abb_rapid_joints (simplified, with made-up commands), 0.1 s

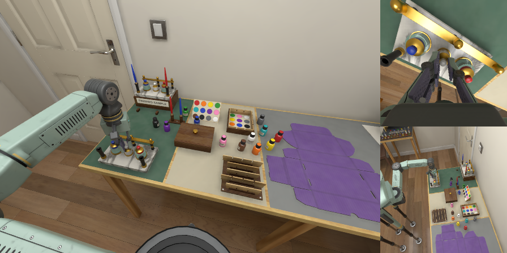R joints -78 99 84 105 80 93 142, 668 205 72, 0 0 -100, 18 -98 0, 15. Torso joints 572. Base. Camera 239 -9 547, 73 -8 -68, -11 -99 0
MoveAbsJ [-78.2,99.1,84.1,104.9,79.8,93.3,142.1], v10, fine, tool0;
g_MoveTo 15.4;
Set_torso [571.8];
Set_base [0.0,0.0,0.0];

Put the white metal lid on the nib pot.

g_MoveTo 21.6;
Set_base [0.1,-0.1,0.0];
